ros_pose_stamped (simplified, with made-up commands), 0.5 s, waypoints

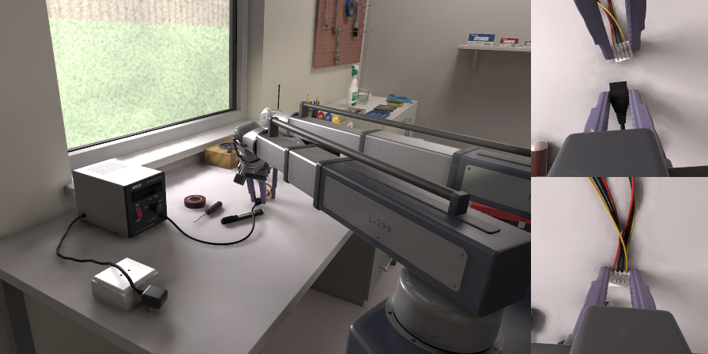R 793 130 14, -24 12 -96, -47 -88 0, 23. L 745 178 26, 31 -26 -91, -65 -76 0, 22. Camera -264 565 494, 87 -35 -35, -36 -93 3
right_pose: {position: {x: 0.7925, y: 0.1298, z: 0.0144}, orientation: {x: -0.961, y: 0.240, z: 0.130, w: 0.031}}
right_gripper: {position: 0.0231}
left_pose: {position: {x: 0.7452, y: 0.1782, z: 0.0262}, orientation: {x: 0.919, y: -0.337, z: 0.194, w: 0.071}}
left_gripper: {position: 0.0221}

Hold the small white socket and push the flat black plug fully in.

right_pose: {position: {x: 0.7945, y: 0.1307, z: 0.0177}, orientation: {x: -0.918, y: 0.363, z: 0.146, w: 0.057}}
right_gripper: {position: 0.0004}
left_pose: {position: {x: 0.7575, y: 0.1639, z: 0.0223}, orientation: {x: 0.924, y: -0.334, z: 0.173, w: 0.063}}
left_gripper: {position: 0.0000}
